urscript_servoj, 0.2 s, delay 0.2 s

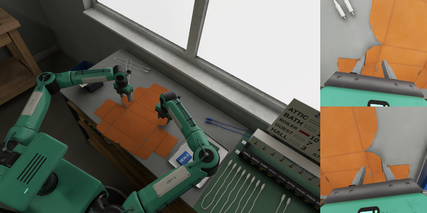R joints 99 33 -102 87 101 -80 58, 655 -152 865, 1 8 -100, -9 -99 -8, 51. L joints 91 29 -90 80 94 -87 47, 679 132 865, 0 -9 -100, -8 -99 9, 52. Torso joints 502. Base. Camera 46 -413 1888, 54 26 -80, 47 -88 4
servoj([1.7315, 0.5734, -1.7777, 1.5206, 1.7544, -1.3895, 1.0054]) # right
rq_move(136) # right
servoj([1.5891, 0.5063, -1.5653, 1.4022, 1.6399, -1.5189, 0.8164]) # left
rq_move(135) # left
set_torso([0.502])
set_base([0.000, 0.000, 0.0000])

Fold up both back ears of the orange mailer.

servoj([1.6869, 0.5898, -1.6852, 1.5179, 1.8235, -1.2955, 0.9840]) # right
rq_move(140) # right
servoj([1.5481, 0.5102, -1.4716, 1.4008, 1.7270, -1.4469, 0.8015]) # left
rq_move(139) # left
set_base([0.000, 0.000, 0.0002])
